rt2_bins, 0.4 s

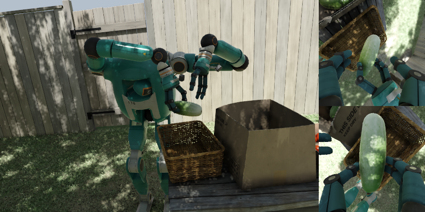R 411 255 915, 9 32 -94, 84 -53 -10, 51, tips 0 -34 145, 12 36 146, -12 33 146. L 411 325 977, 47 -29 -83, 78 -29 55, 91, tips 0 52 145, 12 -54 146, -12 -58 146. Camera 1343 324 1207, -94 -16 -29, -14 98 -10

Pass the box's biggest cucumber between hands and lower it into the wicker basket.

0 128 131 97 117 112 99 181 128 128 128 128 128 128 128 128 128 96 178 133 127 129 128 78 128 128 128 128 129 128 128 131 128
